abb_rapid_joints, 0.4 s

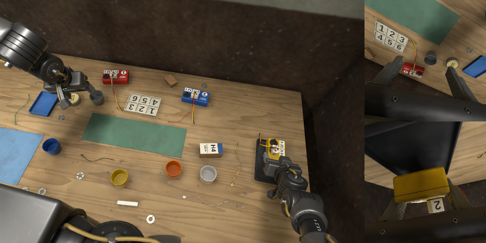R joints 57 83 -99 87 1 -2 91, 522 -640 64, 76 3 -65, -3 100 1, 65. L joints 116 10 -111 117 -69 -1 -146, 497 77 245, 30 -1 -95, -30 95 -10, 80. Torso joints 784. Base. Camera 95 -359 898, 50 10 -86, 24 -97 3
T_ROB_R: MoveAbsJ [57.5,83.3,-98.9,86.8,0.6,-1.9,90.5], vmax, fine, tool0;
T_ROB_R: g_MoveTo 64.6;
T_ROB_L: MoveAbsJ [116.0,10.0,-110.5,116.9,-68.7,-1.0,-146.3], vmax, fine, tool0;
T_ROB_L: g_MoveTo 79.5;
Set_torso [784.4];
Set_base [0.0,0.0,0.0];

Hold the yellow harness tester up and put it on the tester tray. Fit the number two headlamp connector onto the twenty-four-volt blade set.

T_ROB_R: MoveAbsJ [57.4,80.5,-103.9,83.7,5.9,-1.7,91.3], vmax, fine, tool0;
T_ROB_R: g_MoveTo 54.9;
T_ROB_L: MoveAbsJ [115.9,10.1,-110.5,117.1,-68.7,-1.2,-146.2], vmax, fine, tool0;
